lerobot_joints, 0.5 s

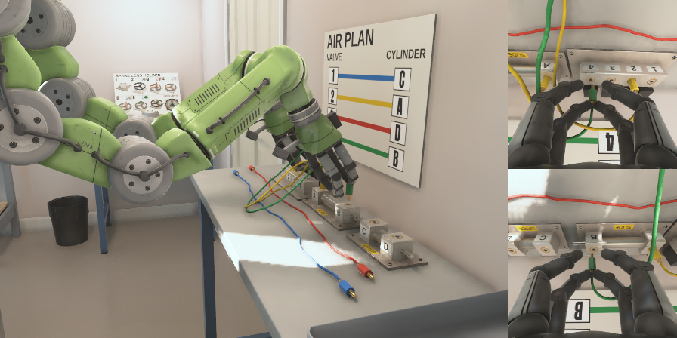R joints -11 8 41 76 134 118 59, 644 -111 91, 50 0 -87, 0 100 0, 26, tips 18 -21 147, 18 20 147, -18 8 147, -18 -9 147. L joints -12 13 34 79 133 120 59, 649 102 91, 50 0 -87, 0 100 0, 26, tips 18 21 147, 18 -21 147, -18 -7 147, -18 9 147. Torso joints 624. Base. Camera 253 -830 321, 27 93 -24, 96 -28 -1
{"right_j1.pos": -11.3, "right_j2.pos": 8.3, "right_j3.pos": 41.2, "right_j4.pos": 75.9, "right_j5.pos": 134.4, "right_j6.pos": 118.1, "right_j7.pos": 59.2, "right_grip.pos": 20, "right_thumb_x.pos": 18.4, "right_thumb_y.pos": -21.2, "right_thumb_z.pos": 146.6, "right_index_x.pos": 18.4, "right_index_y.pos": 20.5, "right_index_z.pos": 146.6, "right_middle_x.pos": -18.4, "right_middle_y.pos": 7.9, "right_middle_z.pos": 146.7, "right_ring_x.pos": -18.4, "right_ring_y.pos": -9.0, "right_ring_z.pos": 146.7, "left_j1.pos": -12.4, "left_j2.pos": 12.9, "left_j3.pos": 34.1, "left_j4.pos": 79.4, "left_j5.pos": 132.7, "left_j6.pos": 119.9, "left_j7.pos": 59.1, "left_grip.pos": 20, "left_thumb_x.pos": 18.4, "left_thumb_y.pos": 20.8, "left_thumb_z.pos": 146.6, "left_index_x.pos": 18.4, "left_index_y.pos": -20.7, "left_index_z.pos": 146.6, "left_middle_x.pos": -18.4, "left_middle_y.pos": -7.4, "left_middle_z.pos": 146.9, "left_ring_x.pos": -18.4, "left_ring_y.pos": 9.5, "left_ring_z.pos": 147.0, "t1.pos": 624.4, "forward.pos": 0.0, "left.pos": 0.0, "turn_left.pos": 0.0}

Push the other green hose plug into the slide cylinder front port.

{"right_j1.pos": -11.8, "right_j2.pos": 5.5, "right_j3.pos": 40.0, "right_j4.pos": 79.9, "right_j5.pos": 136.4, "right_j6.pos": 113.5, "right_j7.pos": 62.4, "right_grip.pos": 21, "right_thumb_x.pos": 18.4, "right_thumb_y.pos": -21.5, "right_thumb_z.pos": 146.1, "right_index_x.pos": 18.4, "right_index_y.pos": 21.6, "right_index_z.pos": 146.7, "right_middle_x.pos": -18.4, "right_middle_y.pos": -37.7, "right_middle_z.pos": 109.6, "right_ring_x.pos": -18.4, "right_ring_y.pos": 37.0, "right_ring_z.pos": 109.6, "left_j1.pos": -12.9, "left_j2.pos": 12.4, "left_j3.pos": 34.2, "left_j4.pos": 79.5, "left_j5.pos": 132.2, "left_j6.pos": 120.3, "left_j7.pos": 59.3, "left_grip.pos": 20, "left_thumb_x.pos": 18.4, "left_thumb_y.pos": 20.2, "left_thumb_z.pos": 146.5, "left_index_x.pos": 18.4, "left_index_y.pos": -20.7, "left_index_z.pos": 146.6, "left_middle_x.pos": -18.4, "left_middle_y.pos": 38.6, "left_middle_z.pos": 108.6, "left_ring_x.pos": -18.4, "left_ring_y.pos": -37.1, "left_ring_z.pos": 109.8, "t1.pos": 624.4, "forward.pos": 0.0, "left.pos": 0.2, "turn_left.pos": 0.0}
